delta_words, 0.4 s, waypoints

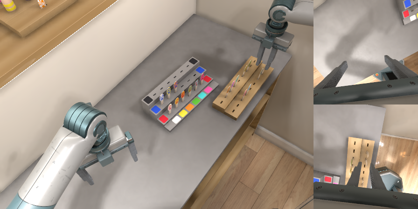R 358 841 750, 0 100 -1, 77 0 -63, 28. L -188 739 293, 0 100 0, 88 0 48, 128. Base. Camera 952, -7 82 57, 100 8 0

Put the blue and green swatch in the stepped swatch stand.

R down 37 tipaway 0 L right 0 tipaway 0 B500500500
